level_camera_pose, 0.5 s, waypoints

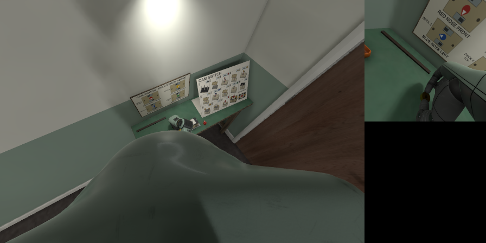R -67 932 423, -1 100 1, -59 -1 81, 8, tips 22 36 128, 24 74 130, 8 54 76, -13 51 67. Camera 965, 0 89 45, 100 0 0
R483733356499600501441499581008t500500500i500500500m500500500r500500500

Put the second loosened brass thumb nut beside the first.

R481741355499600503451497587000t501505498i501494498
